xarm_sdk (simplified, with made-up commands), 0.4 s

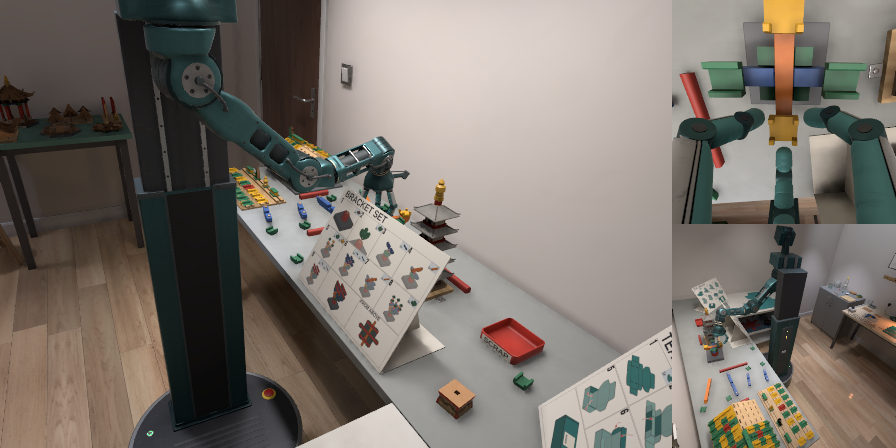R -77 559 138, -2 5 -100, 82 -57 -5, 46, tips 0 -31 152, 27 16 152, -27 15 152. Base. Camera 976 -136 729, -79 41 -45, 44 90 5
arm.set_servo_cartesian([-76.8, 558.5, 137.5, -177.2, -1.7, 55.1])
arm.set_gripper_position(262)
arm.move_thumb(0.0, -31.1, 152.3)
arm.move_index(27.2, 15.7, 152.4)
arm.move_middle(-26.7, 15.4, 152.3)
base.move(0.0, 0.0, 0.0)

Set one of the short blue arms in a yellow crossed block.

arm.set_servo_cartesian([-55.1, 538.6, 195.2, -178.3, 0.3, 63.2])
arm.set_gripper_position(295)
arm.move_thumb(0.0, -34.3, 152.3)
arm.move_index(29.8, 16.5, 152.4)
arm.move_middle(-29.2, 17.1, 152.3)
